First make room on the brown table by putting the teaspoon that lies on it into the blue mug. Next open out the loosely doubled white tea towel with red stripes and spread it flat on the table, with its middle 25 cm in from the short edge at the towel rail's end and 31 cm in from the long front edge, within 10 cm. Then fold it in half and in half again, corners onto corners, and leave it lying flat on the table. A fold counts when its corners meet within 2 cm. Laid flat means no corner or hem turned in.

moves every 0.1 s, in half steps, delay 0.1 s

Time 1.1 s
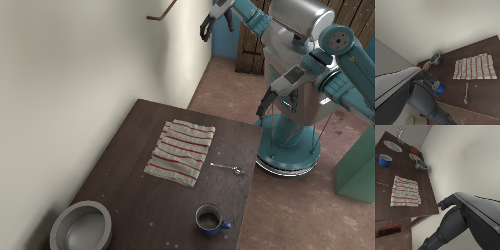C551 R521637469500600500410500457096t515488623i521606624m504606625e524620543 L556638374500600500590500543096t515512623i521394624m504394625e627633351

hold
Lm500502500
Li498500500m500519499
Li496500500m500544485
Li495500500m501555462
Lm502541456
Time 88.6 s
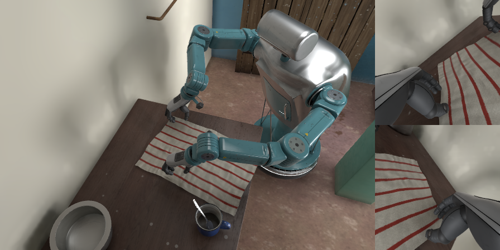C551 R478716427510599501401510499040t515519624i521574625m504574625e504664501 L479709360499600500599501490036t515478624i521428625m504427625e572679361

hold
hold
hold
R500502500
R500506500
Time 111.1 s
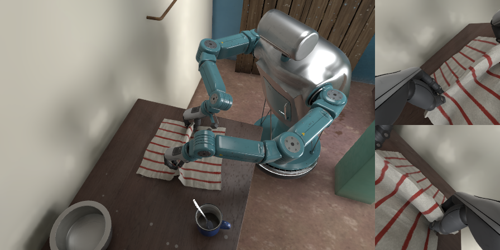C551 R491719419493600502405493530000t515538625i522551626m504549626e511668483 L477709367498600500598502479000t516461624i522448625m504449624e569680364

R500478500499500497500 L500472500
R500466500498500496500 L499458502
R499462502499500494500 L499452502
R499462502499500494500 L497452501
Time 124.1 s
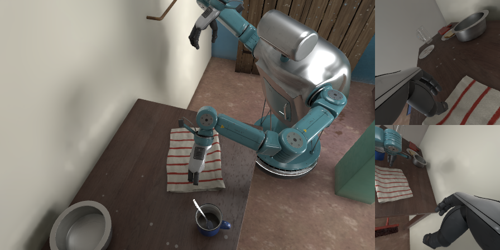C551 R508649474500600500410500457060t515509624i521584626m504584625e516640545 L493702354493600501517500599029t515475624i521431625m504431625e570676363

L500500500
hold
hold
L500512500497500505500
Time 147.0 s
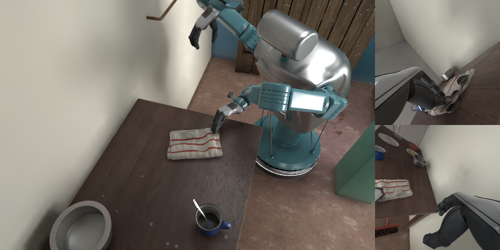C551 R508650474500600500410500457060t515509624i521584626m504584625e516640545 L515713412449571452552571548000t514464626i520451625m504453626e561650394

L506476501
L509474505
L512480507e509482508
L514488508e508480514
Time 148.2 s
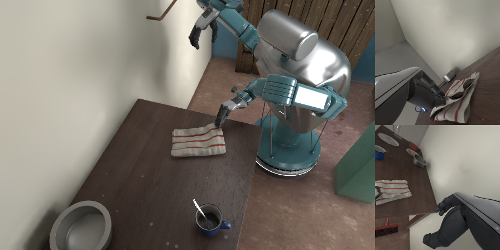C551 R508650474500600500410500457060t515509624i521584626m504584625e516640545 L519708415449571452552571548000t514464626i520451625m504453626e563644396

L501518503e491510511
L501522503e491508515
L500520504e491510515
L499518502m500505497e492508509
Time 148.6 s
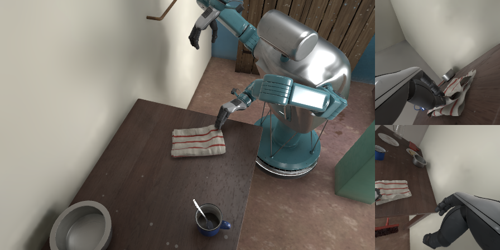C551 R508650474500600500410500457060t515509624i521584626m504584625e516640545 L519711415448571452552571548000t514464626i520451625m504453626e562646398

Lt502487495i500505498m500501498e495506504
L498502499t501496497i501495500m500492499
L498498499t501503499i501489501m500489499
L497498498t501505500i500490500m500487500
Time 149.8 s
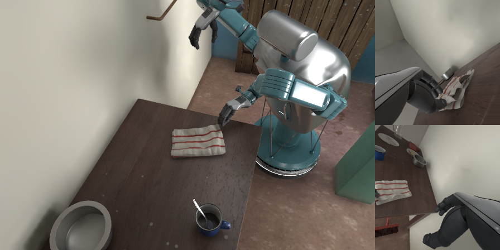C551 R508650474500600500410500457060t515509624i521584626m504584625e516640545 L525710418450574455555567550015t515468624i521438625m504438625e563643401

L503444499522504476500e549478417
L501444498523504474500
L498454499518504478500
L498466499513502487500
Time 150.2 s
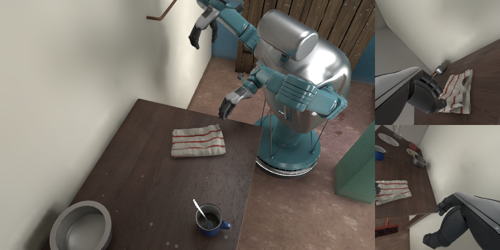C551 R508649474500600500410500457060t515509624i521584626m504584625e516640545 L526699419464588469566548558015t515468624i521438625m504438625e573638386

L500482500507500493500
hold
hold
hold
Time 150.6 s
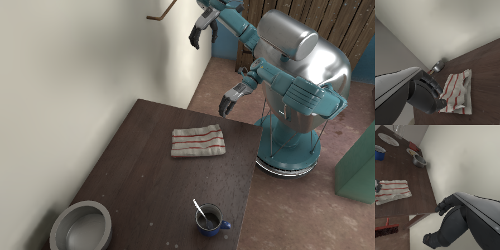C551 R508650474500600500410500457060t515509624i521584626m504584625e516640545 L526696419468591473569542559015t515468624i521438625m504438625e577637381

L502496489501504498500t500506500i500494500m500494500
L508488476504506493500t500512500i500489500m500489500
L516478456510508487500t500516500i500484500m500484500
L520470442513512482500t500518500i500483500m500483500
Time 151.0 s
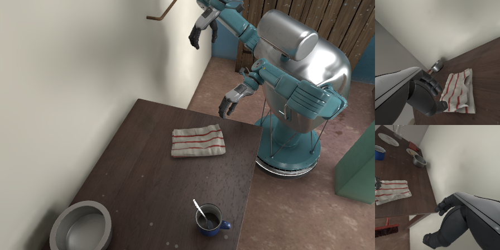C551 R508650474500600500410500457060t515509624i521584626m504584625e516640545 L527694416470592475572539558030t515476624i521431625m504431625e579637378

L524464428514516478500i500488500e584540399
L526460420515516476500e589550405
L527462415515516476500e584558418
L528462416514516478500e576558434
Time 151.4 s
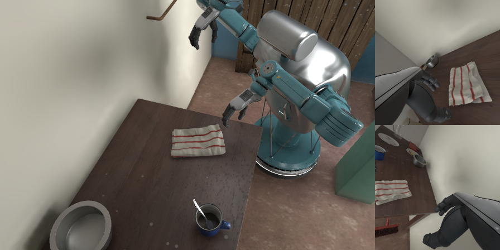C551 R508650474500600500410500457060t515509624i521584626m504584625e516640545 L533686398485598490584518552059t515491624i521416625m504416625e601647354

L529468419513516480500
L527474425512514481500
L520480444508510486500
L512488465504506490500
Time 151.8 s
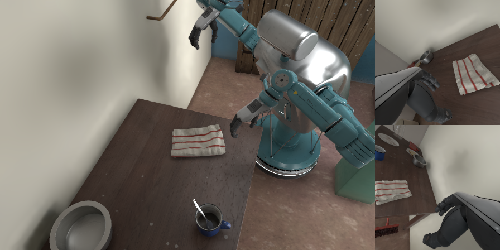C551 R508650474500600500410500457060t515509624i521584626m504584625e516640545 L539680385497600499589503545060t515491624i521416625m504416625e611654347

L505496484
L501498494
hold
hold
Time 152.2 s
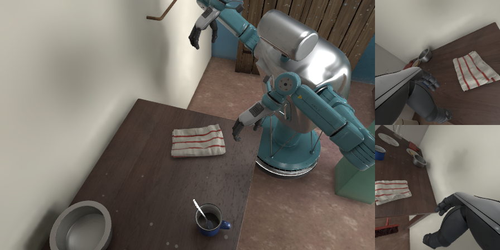C551 R508650474500600500410500457060t515509624i521584626m504584625e516640545 L540679381500600500590500543060t515491624i521416625m504416625e614656346

hold
hold
hold
hold
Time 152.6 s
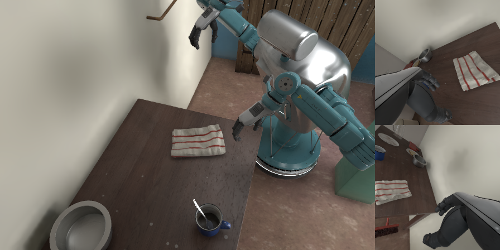C551 R508650474500600500410500457060t515509624i521584626m504584625e516640545 L540679381500600500590500543060t515491624i521416625m504416625e614656346

hold
hold
hold
hold
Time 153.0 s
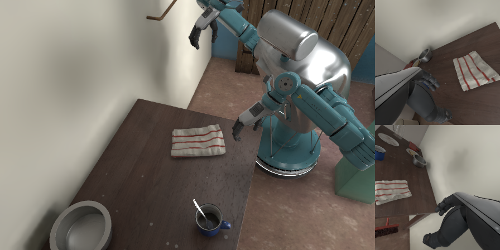C551 R508650474500600500410500457060t515509624i521584626m504584625e516640545 L540679381500600500590500543060t515491624i521416625m504416625e614656346

done
